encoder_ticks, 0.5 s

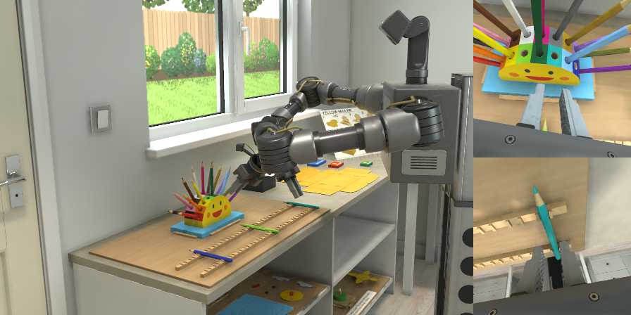R joints 98 36 -125 97 -63 32 -9, 426 -272 66, -46 19 -87, -38 -92 0, 22. L joints 79 11 -83 95 -66 -47 -52, 624 -21 145, 64 -27 -72, -48 -87 -9, 22. Torso joints 671. Base. Camera 284 1664 614, 19 -96 -20, -98 -19 -2
3159,2453,623,3152,1329,2417,1951,22,2942,2171,1102,3126,1297,1517,1453,22,671,0,0,2048

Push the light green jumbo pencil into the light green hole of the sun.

3161,2453,623,3153,1329,2418,1951,22,3026,2135,1028,3094,1151,1785,1650,22,670,0,0,2048
